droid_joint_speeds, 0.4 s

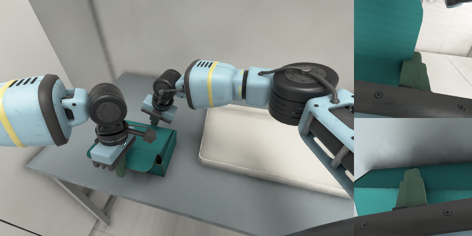R joints 113 13 -105 69 -83 57 82, 613 -14 916, 18 28 -94, -43 -84 -33, 0. L joints 117 25 -100 104 101 -88 142, 415 90 956, -17 9 -98, -88 44 19, 0. Torso joints 447. Base. Head -11 44. Camera 170 -16 1366, 71 -14 -69, -20 -98 0

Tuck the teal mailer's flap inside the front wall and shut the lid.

[0.00, 0.00, 0.00, 0.01, 0.00, 0.00, 0.01, 1.00, -0.04, -0.05, 0.00, -0.11, -0.07, 0.04, -0.07, 1.00, 0.000, 0.000, 0.000, 0.000, 0.00, 0.00]
